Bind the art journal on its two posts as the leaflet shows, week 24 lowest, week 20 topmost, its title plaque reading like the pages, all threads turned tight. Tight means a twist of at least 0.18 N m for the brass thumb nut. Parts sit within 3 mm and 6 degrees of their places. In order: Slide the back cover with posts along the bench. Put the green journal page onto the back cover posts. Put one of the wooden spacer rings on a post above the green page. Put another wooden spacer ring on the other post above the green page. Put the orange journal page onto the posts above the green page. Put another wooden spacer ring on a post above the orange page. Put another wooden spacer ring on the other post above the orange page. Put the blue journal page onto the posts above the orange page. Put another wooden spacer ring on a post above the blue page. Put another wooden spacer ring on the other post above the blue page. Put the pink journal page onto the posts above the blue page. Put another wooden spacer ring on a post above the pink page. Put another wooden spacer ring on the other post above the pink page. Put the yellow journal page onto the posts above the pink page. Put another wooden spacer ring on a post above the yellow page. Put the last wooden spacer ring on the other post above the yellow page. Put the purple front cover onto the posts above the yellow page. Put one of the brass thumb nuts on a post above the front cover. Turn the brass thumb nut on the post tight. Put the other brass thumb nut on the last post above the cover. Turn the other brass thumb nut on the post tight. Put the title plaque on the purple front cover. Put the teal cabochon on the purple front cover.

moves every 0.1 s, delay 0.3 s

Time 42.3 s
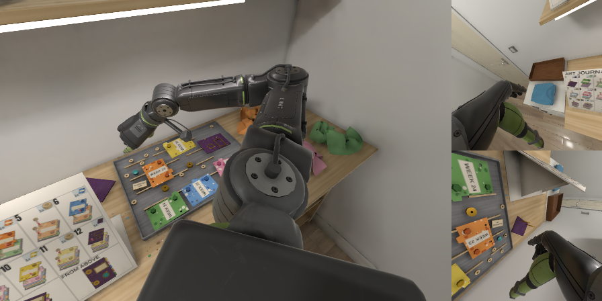C545 R430609367467575556432522430070t515488623i516602625m506544575r490540566l479539559e535556359 L371523207499600500597501474096t515512623i521394624m504394625r487393622l472396602e421516141 E425545

R514500468478508491500
R512498471481506492500
R511497475484505493500
R509496479487504493500
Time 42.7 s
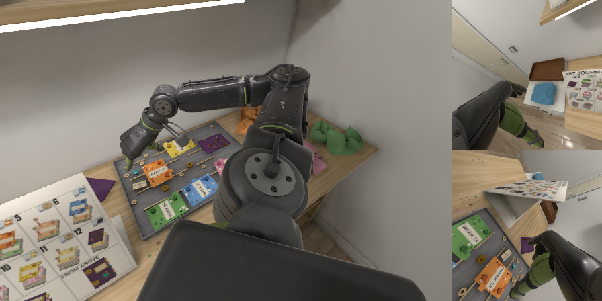C545 R437612351485595527424506436070t515488623i516602625m506544575r490540566l479539559e536556359 L371523207499600500597501474096t515512623i521394624m504394625r487393622l472396602e421516141 E425545

R507496483490503494500
R506497487493502496500
R504497491495501498500
R503498495497501499500
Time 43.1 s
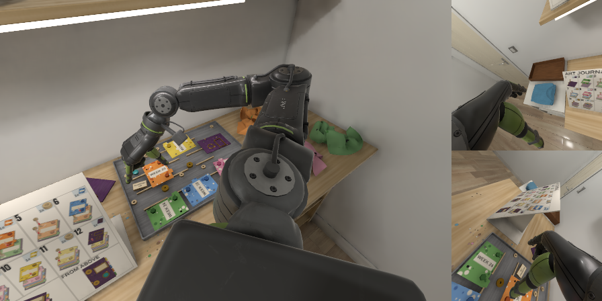C545 R442611340497600506420501441070t515488623i516602625m506544575r490540566l479539559e536556359 L371523207499600500597501474096t515512623i521394624m504394625r487393622l472396602e421516141 E425545

hold
hold
hold
R501513500t500510501i500490500
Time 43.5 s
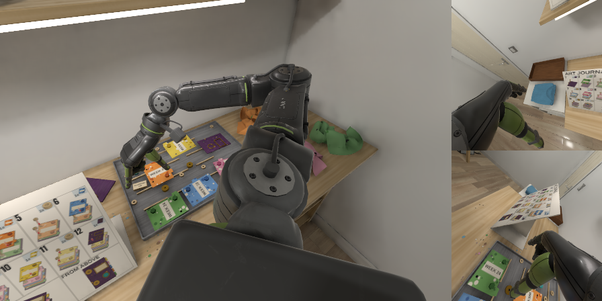C545 R443611337500600500418500442070t515488623i516602625m506544575r490540566l479539559e536556359 L371523207499600500597501474096t515512623i521394624m504394625r487393622l472396602e421516141 E425545

R501529500501499500500t500511501i500489500
R501541500500498500500t500514501
R502545500500498500500t500511496i500490489
R505545501501496500500t500512490i501488482
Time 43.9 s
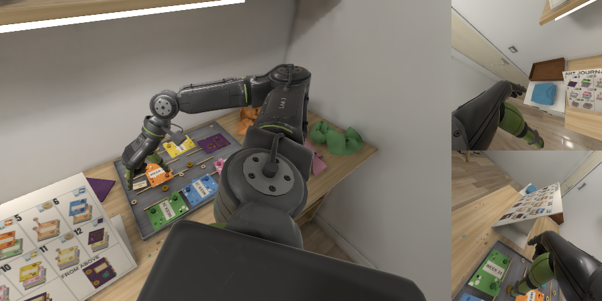C545 R443617338500600500419500442058t515496624i515593626m506544575r490540566l479539559e535555359 L371523207499600500597501474096t515512623i521394624m504394625r487393622l472396602e421516142 E425545

R508541503501493499500t500513483i500489484
R512532505501487499500i501491491
R516521508502482498500t501511491i501490498
R519512509502479497500t501510497i501489500
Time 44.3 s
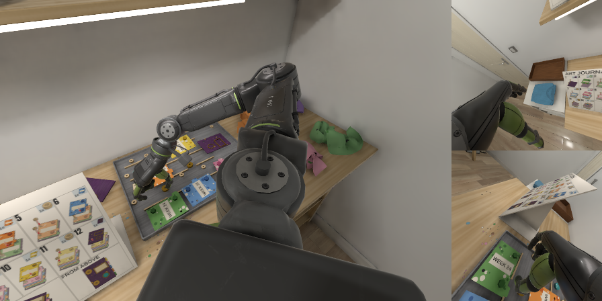C545 R445637338501600500423501436035t516512615i516578610m506544575r490540566l479539559e529555361 L371523207499600500597501474096t515512623i521394624m504394625r487393622l472396602e421516141 E425545

R519506509501479497500t501510499i500495500
R515503507501483498500t501505500i500500499
R510502504501489498500t500499499i500498499m500500499r500500499
R505500501501494499500i500498500m500500499r499500500
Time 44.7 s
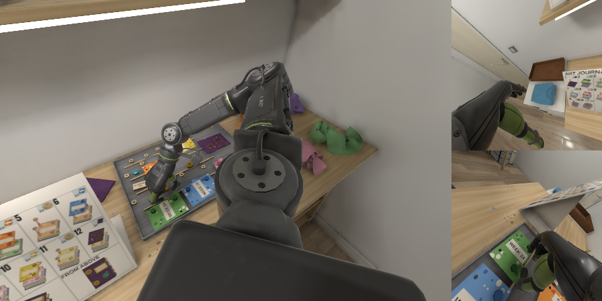C545 R452644343505600503444505417017t517524607i517567608m506544575r490540566l479539559e525555362 L371523207499600500597501474096t515512623i521394624m504394625r487393622l472396602e421516141 E425545

Rt500501500m499500500
R501498499500500500500t500503500m500500501
Rt501504500i500499500
R500499499t500500499i500498500
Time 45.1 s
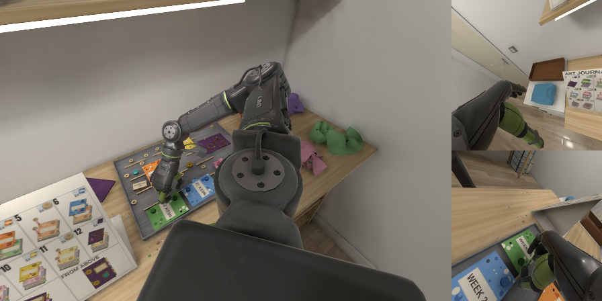C545 R455644344505600504454506412016t517524606i517566608m506543574r490540566l479539559e524556362 L371523207499600500597501474096t515512623i521394624m504394625r487393622l472396602e421516141 E425545

R500499499t500502499i500496499m500500498r500500498l500500499
Rt500501500i500499500m500500499r501500500l500500501
Rt500503500i500497499m500500499r500500499l500500499
Rt500501501i500502501m500500501r500500501l500500501
hold
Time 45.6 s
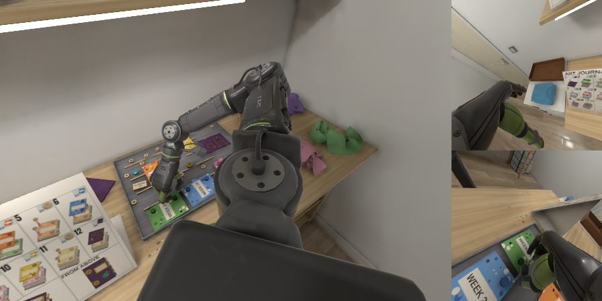C545 R455644344506600504453506412011t517528606i518564607m506543573r490540565l478539559e524556362 L371523207499600500597501474096t515512623i521394624m504394625r487393622l472396602e421516141 E425545

hold
Ri500501500
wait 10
R500504499
R500509499
R500513499
R500513499501500500500
